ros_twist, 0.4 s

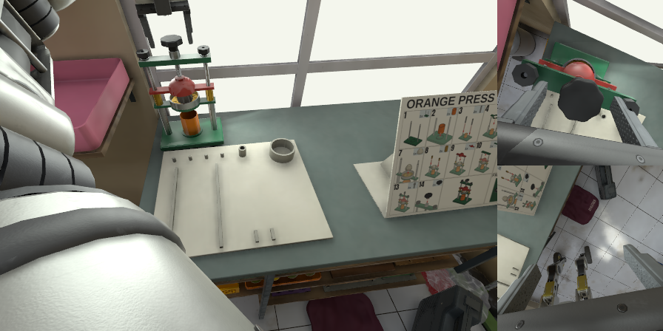R 505 -211 407, 0 0 -100, 0 -100 0, 110. L 443 618 318, 9 15 -98, 85 -53 0, 84. Base. Head 41 48. Camera 99 52 540, 50 44 -74, 66 -75 0

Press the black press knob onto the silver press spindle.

right_twist: {linear: {x: 0.000, y: 0.000, z: 0.000}, angular: {x: 0.00, y: 0.00, z: 0.00}}
right_gripper: {position: 0.110}
left_twist: {linear: {x: -0.056, y: -0.057, z: 0.087}, angular: {x: 0.21, y: -0.21, z: 0.00}}
left_gripper: {position: 0.101}
cmd_vel: {linear: {x: 0.000, y: 0.000}, angular: {z: 0.000}}
head: {pan: 0.00, tilt: 0.00}
